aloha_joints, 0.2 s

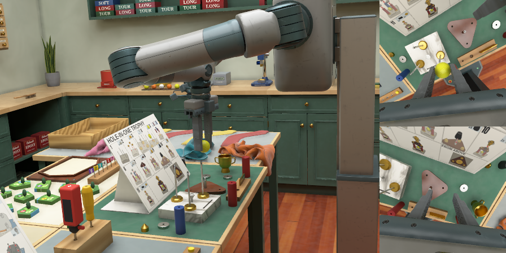R joints 78 33 -107 120 -111 76 -99, 463 -119 168, 0 0 -100, 18 -98 0, 56. L joints 79 25 -104 133 70 -84 90, 379 67 220, 0 -1 -100, -35 -94 1, 41. Torso joints 876. Base. Camera -126 1547 642, 34 -91 -22, -94 -34 -6
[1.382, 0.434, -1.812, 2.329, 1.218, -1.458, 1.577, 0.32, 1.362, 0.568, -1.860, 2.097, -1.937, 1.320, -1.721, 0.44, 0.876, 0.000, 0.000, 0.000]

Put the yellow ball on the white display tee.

[1.344, 0.587, -1.857, 2.263, 1.151, -1.381, 1.455, 0.24, 1.362, 0.569, -1.860, 2.096, -1.936, 1.320, -1.722, 0.44, 0.875, 0.000, 0.000, 0.001]
